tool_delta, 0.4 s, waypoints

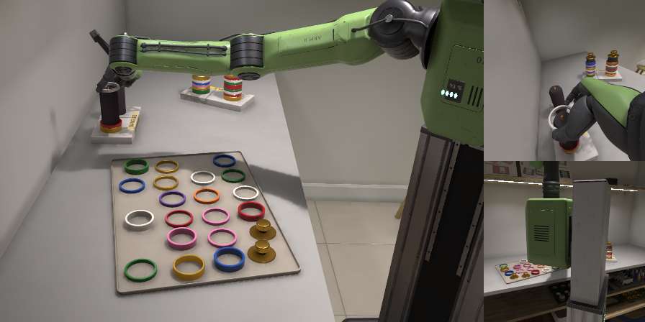R -329 496 1337, -60 74 31, 46 0 89, 37, tips 15 11 125, 15 82 125, 6 44 71, -10 40 63. Base. Camera 1450, 2 47 88, 100 -5 0

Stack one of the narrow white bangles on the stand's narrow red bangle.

R472500531502505497497t500502500i500498500m500500500r500500500 B500500500
